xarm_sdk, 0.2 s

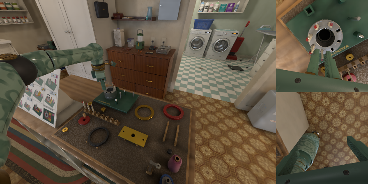R 402 -363 232, -1 0 -100, 0 -100 0, 110. L 594 446 105, 1 -1 -100, -72 -69 0, 14. Base. Camera 198 36 469, 73 33 -60, 41 -91 0
right.set_servo_cartesian([401.9, -363.0, 232.4, -179.9, 0.5, -0.1])
right.set_gripper_position(850)
left.set_servo_cartesian([594.3, 445.7, 104.8, -179.9, -0.5, -46.2])
left.set_gripper_position(104)
base.move(0.0, 0.0, 0.0)

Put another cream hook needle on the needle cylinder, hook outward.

right.set_servo_cartesian([401.8, -363.0, 232.5, -179.9, 0.5, -0.1])
left.set_servo_cartesian([594.0, 445.3, 119.7, -179.9, -0.6, -46.2])
left.set_gripper_position(143)
base.move(0.1, -0.1, 0.0)
